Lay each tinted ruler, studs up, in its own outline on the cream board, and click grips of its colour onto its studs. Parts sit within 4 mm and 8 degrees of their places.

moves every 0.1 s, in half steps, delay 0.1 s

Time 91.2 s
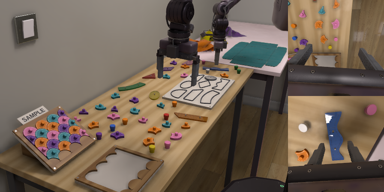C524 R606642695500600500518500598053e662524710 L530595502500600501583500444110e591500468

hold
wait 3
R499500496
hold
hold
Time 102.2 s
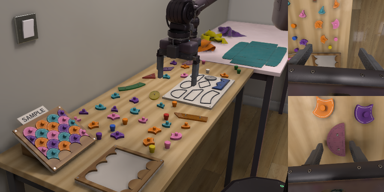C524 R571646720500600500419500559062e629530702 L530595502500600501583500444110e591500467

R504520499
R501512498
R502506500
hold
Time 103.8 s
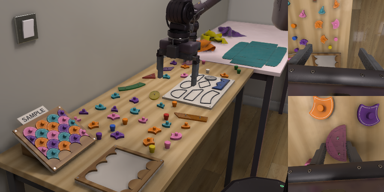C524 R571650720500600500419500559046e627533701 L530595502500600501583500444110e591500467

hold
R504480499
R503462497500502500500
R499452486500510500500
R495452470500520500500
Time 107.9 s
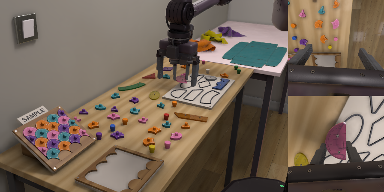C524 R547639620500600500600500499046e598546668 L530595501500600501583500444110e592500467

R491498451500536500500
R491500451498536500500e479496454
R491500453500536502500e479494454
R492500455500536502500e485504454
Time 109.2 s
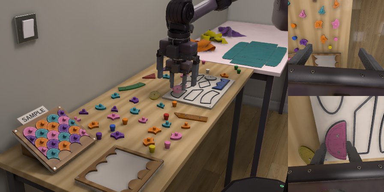C524 R543642601500600500587500452046e593549650 L530595501500600501583500444110e591500467

hold
R503498503
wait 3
R501510498
R499520494500498500500
R501522494
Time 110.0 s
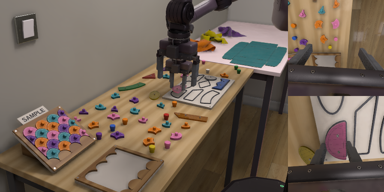C524 R542645601500600500588500452046e593550649 L530595501500600501583500444110e591500467

R501516498500498502512
R502508501
R502500501500500500500
hold
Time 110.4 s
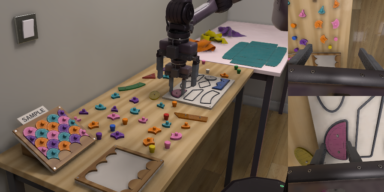C524 R542647600500600500588500453046e593551647 L530595501500600501583500444110e591500467

hold
hold
hold
hold
R504480501
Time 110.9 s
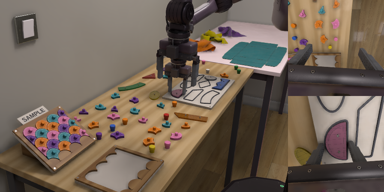C524 R542647600500600500588500453058e593551647 L530595501500600501583500444110e591500467

R504462501
R502444501e490472511
R502438501e489458513
R502448501e489462507
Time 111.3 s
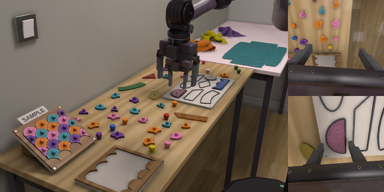C524 R542635600500600500588500453058e591545651 L530595501500600501583500444110e591500467

R503466503e492472500
R505484503e495486497
Re497496495
hold
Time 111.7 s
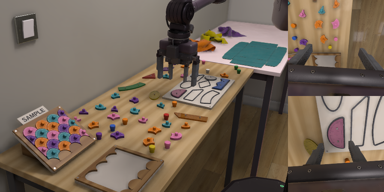C524 R542632600500600500588500453058e590541652 L530595501500600501583500444110e591501467

hold
hold
B503506500
B509515501
R500500498 B516526501
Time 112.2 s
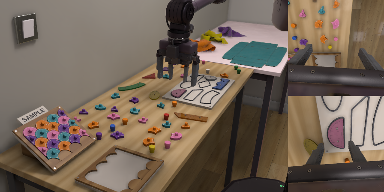C524 R542632599500600500588500453058e588541649 L529594501500600500583500444110e589501465

L496504493500500500500 B522536502
B526544502
B529548502
B530550502
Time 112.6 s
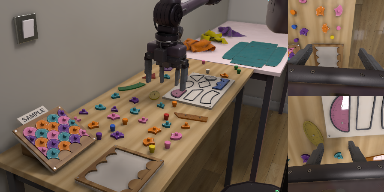C524 R527632584500600500588500453058e573541633 L515595485500600500583500445110e575501449

L507496503 B530550502
B528548502
B526543501
B522536501
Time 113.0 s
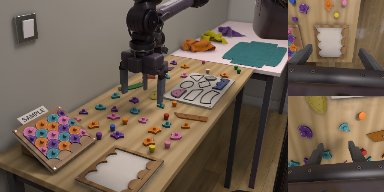C524 R510632564500600500589500454058e556541615 L498595465500600500584500445110e559501430

B516527501
B510517501
hold
hold
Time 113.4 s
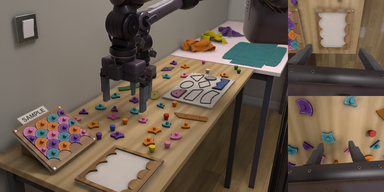C524 R501632555500600501589500454058e549541608 L490595456500600501584500445110e553500423

hold
hold
hold
hold
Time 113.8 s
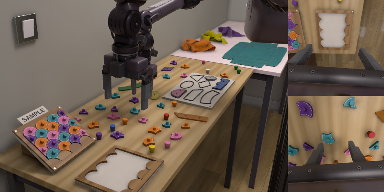C524 R502632556500600500589500454058e549541608 L491594457500600500584500445110e553501424

hold
hold
hold
hold
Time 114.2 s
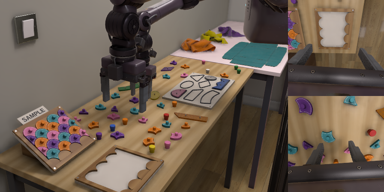C524 R501632555500600500589500454058e549541608 L490595456500600500584500445110e553501423

R508500517500496500497e503492512
R514504536500492500500e505484532
R522506561500488500500e512486553
R529508581498482500500e523492571
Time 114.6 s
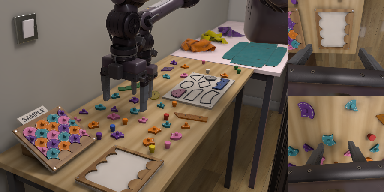C524 R503633561500600500591500458055e550539615 L490595456500600500584500445110e553501423

R536512594498480500500
R538516600500480500500
R537520598500480500500
R536520592500480500500
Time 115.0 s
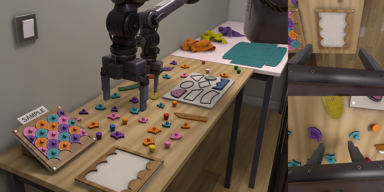C524 R512637584500600500596500474055e559538633 L490595457500600500584500445110e553501423

R529520580500482500500
R523520564500486500500
R519516545500490500500
R513510528500494500500
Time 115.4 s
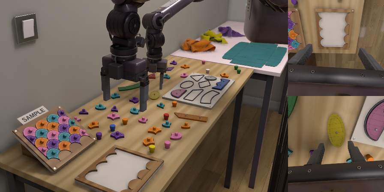C524 R516641598500600500599500484055e567538642 L490595456500600500584500445110e553501423

R507504513
hold
hold
hold
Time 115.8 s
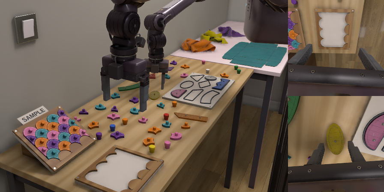C524 R517642600500600500599500486055e568538643 L490595456500600500584500445110e553501423

hold
R500498502
R500500500
hold
hold
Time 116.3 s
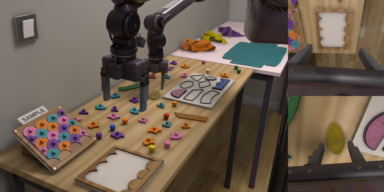C524 R517642600500600500599500486055e567538643 L490595456500600500584500445110e553501423

R502498501
hold
R502506501
R500520502
R500530502502498500500
R502530500
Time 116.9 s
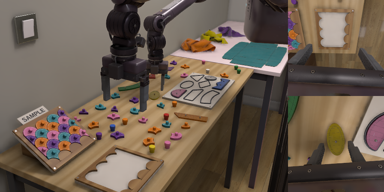C524 R517646600500600500599500486055e567540641 L490595456500600500584500445110e553501423

R504524499
R502516501
R502510501
hold
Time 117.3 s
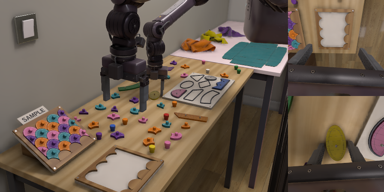C524 R517650600500600500599500487055e566542640 L490595456500600500584500445110e553501423

hold
R502498501498500500460
R502498501498500500460
R502498501500500500460
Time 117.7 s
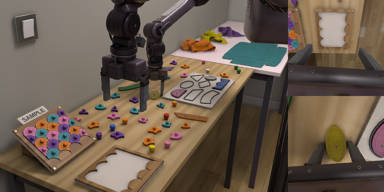C524 R517650600500600500599500487055e566542640 L490595456500600500584500445110e553501423

hold
R502498501500500500460
R502500501500500500490
R502498501500500502490
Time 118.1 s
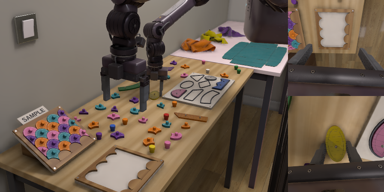C524 R517650600500600500599500487046e566542640 L490595456500600500584500445110e553501423

R502498501500500502490
R502500501
hold
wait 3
R502482501
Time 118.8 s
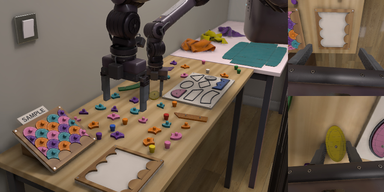C524 R517650600500600500599500487046e566542640 L490595456500600500584500445110e553501423

R507466503500502500500
R524454515500506500500
R546454530500512500500
R564466547500516500500
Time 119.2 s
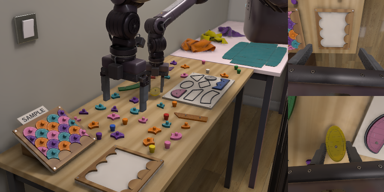C524 R521641603499600501598501482046e572538647 L490595456500600500584500445110e553501423

R581484555500520498500
R586496560498522499500
R586500560498522500500
R583502559500520500500
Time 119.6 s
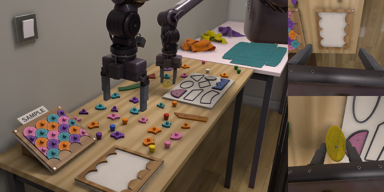C524 R539639616500600500594500466046e590535659 L490595457500600500584500445110e553501423

R580502553500520500500
R568504546500518500500
R554506537500514500500
R536510524500510498500
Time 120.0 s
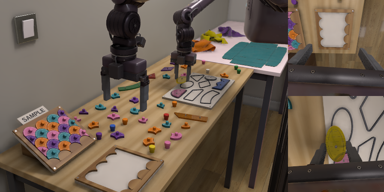C524 R554640626500600500589500454046e606532664 L491595457500600500584500445110e553501423

R522510515
R512506506502502500500
R504502501
hold
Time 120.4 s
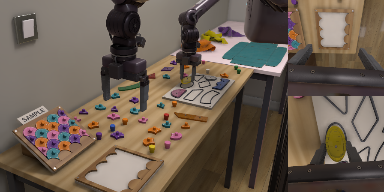C524 R557642628500600500587500452046e608532665 L490595457500600500584500445110e553501424

hold
R502512500e490498500
R502524500498498500500
R500522500
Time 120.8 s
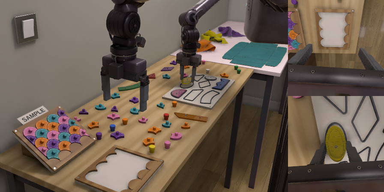C524 R557644628500600500588500452046e606533665 L491595457500600500584500445110e553501423

R501516498500500500512
hold
hold
R502500501
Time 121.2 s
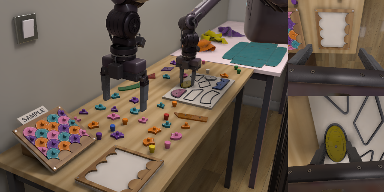C524 R557647628501600500588499452057e606534664 L490595457500600500584500445110e553501423

hold
hold
hold
R500482500
R495468505500500502507
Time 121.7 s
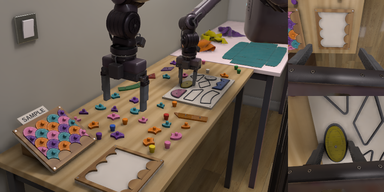C524 R557647628500600500588500452058e606533664 L490595457500600500584500445110e553501424

R474466522500504502500
R450472540500510500500
R430482553500514498500
R421492559500514498500
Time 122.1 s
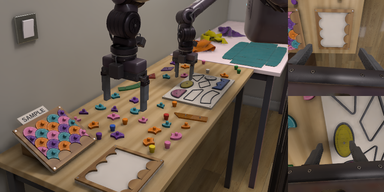C524 R547640636500600500584500446065e603532664 L491595457500600500584500445110e553501423

R418496562500514500500
R422500561500514502500e440504481
R421500559500516502500
R423498559500514502500
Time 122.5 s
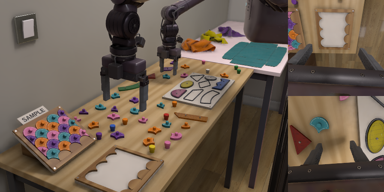C524 R530640648500600500579500438065e592533660 L490595457500600500584500445110e553501423

R436502550500512500500
R450504540500510500500
R467506526502506501500
R481506517502504501500
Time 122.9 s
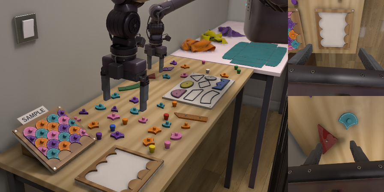C524 R517641658500600499573499432065e582535655 L490595457500600500584500445110e553501423

R494504508
hold
hold
hold
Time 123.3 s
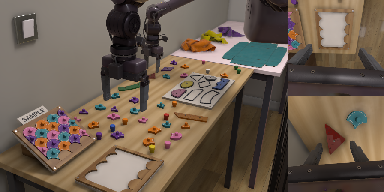C524 R515641660500600500572500431065e580536654 L491595457500600500584500445110e553501423

R502514500
R504528499
R504532499
R502528500
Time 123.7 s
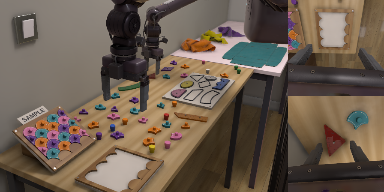C524 R515646660500600500572500431065e579539652 L490595457500600500584500445110e553501423

R501522498
R502512500
hold
R504500499
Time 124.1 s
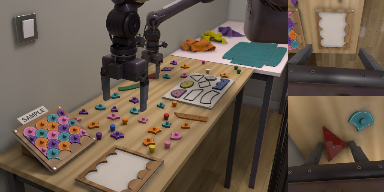C524 R515650660500600500572500431065e578541651 L490595457500600500584500445110e553501423

R504500499500500500460
R502498500500500500460
R501498498500500500460
hold
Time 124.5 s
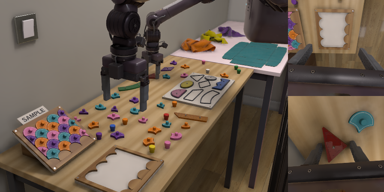C524 R515650660500600500572500431058e578541651 L490595457500600500584500445110e553501423

R504498499500500500460
R502498500500500500490
R502498500500500500490
R502498500500500500490
hold
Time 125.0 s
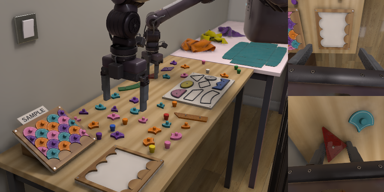C524 R515650660500600500572500431049e578541651 L490595457500600500584500445110e553501423

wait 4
R504480499
R504462499500498500500
R510454500500490500500
R514454499500480500500
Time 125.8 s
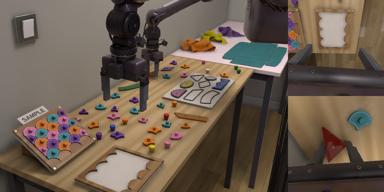C524 R515645660500600500573500432049e580537653 L490595457500600500584500445110e553501423

R520468497498472500500
R522484497498468500500e509482510
R522494497500466500500
R522498497500464500500
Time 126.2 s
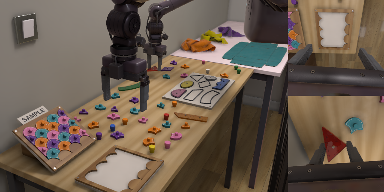C524 R519639659500600500586500450049e584533657 L491595457500600500584500445110e553501423

R524500498500464500500
R524500498500464500500
R522498497500464500500
R522498497500464500500
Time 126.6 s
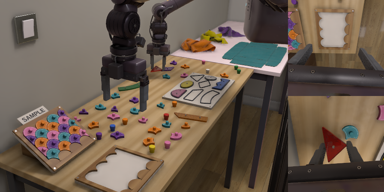C524 R524640659500600500597500476049e588531659 L490595457500600500584500445110e553501423

R522498497500464502500
R522498499500466502500
R524498497500466500500
R524498497500464500500
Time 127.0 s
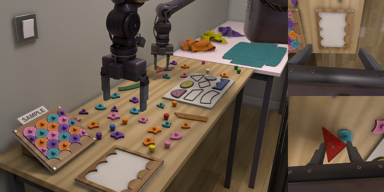C524 R529639658500600500600500506049e592530661 L490595457500600500584500445110e553501423

R522498497500464500500
R522498499500464500500
R522500499500464500500
R524500497500466500500e505490503
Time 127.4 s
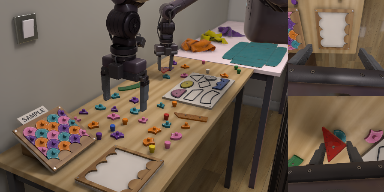C524 R533639658500600500595500531049e596528662 L490595457500600500584500445110e553501423

R524498497500466500500
R522498497500464500500
R522498497500464500500
R522498497500464500500
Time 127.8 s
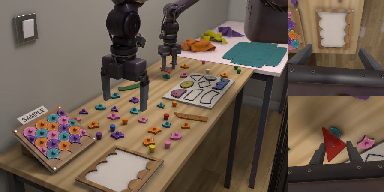C524 R538640657500600500583500556049e599526664 L490595457500600500584500445110e553501423

R524498497500464500500
R524498498500464500500
R522500497500464500500
R522500499500466500500
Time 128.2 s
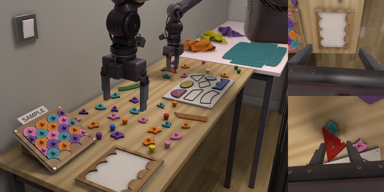C524 R542639657500600500564500576049e602525665 L490595457500600500584500445110e553501423

R522498497500466500500
R522498497500464500500
R522498497500464500500
R522498497500464500500
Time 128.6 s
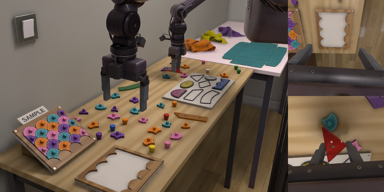C524 R547640656500600500541500591049e606525665 L490595457500600500584500445110e553501423

R524498497500464500500
R524500498500466500500
R522500499500466500500
R522498497500464500500
